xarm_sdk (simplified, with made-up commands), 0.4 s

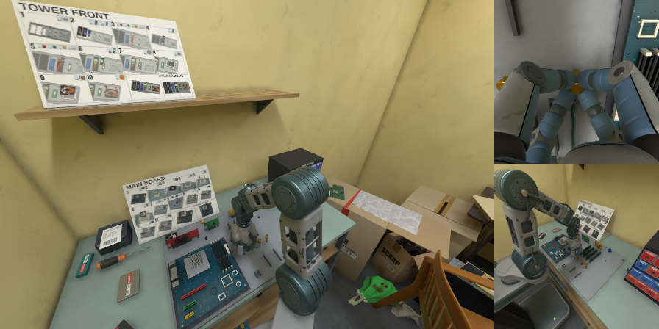R 430 -102 57, 0 0 -100, 70 72 0, 9, tips 0 -14 156, 14 0 156, 0 15 156, -14 0 156. Base. Camera 19 118 739, 76 -44 -48, -50 -87 0
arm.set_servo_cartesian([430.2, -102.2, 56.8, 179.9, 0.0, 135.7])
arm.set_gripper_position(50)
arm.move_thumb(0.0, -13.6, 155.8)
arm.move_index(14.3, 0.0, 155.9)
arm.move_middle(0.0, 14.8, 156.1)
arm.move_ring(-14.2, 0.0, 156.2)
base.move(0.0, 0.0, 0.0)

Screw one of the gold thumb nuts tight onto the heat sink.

arm.set_servo_cartesian([430.2, -102.3, 71.9, 179.9, -0.1, 135.7])
arm.set_gripper_position(0)
arm.move_thumb(0.0, 2.8, 145.3)
arm.move_index(-11.7, 0.0, 138.4)
arm.move_middle(0.0, -12.7, 137.6)
arm.move_ring(12.3, 0.0, 137.7)
